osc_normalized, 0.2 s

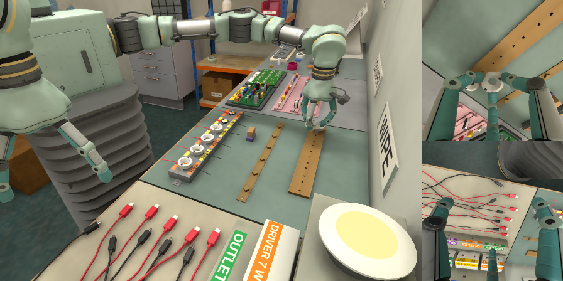R 433 -132 224, 0 0 -100, 0 100 0, 142, tips 0 -82 147, 71 41 147, -71 41 147. L 558 523 68, 0 0 -100, 13 -99 0, 34, tips 0 25 146, 22 -12 146, -22 -13 146. Base. Camera 837 -156 470, -62 55 -56, 69 72 -6

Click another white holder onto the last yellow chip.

[0.000, 0.000, 0.000, 0.000, 0.000, 0.000, -1.00, 0.000, 0.000, 0.000, 0.000, 0.000, 0.000, 0.000, 0.000, 0.000, -0.248, -0.113, 0.005, 0.000, 0.000, 0.000, 0.73, 0.000, 0.000, 0.000, 0.000, 0.000, 0.000, 0.000, 0.000, 0.000, 0.000, 0.000, 0.000]
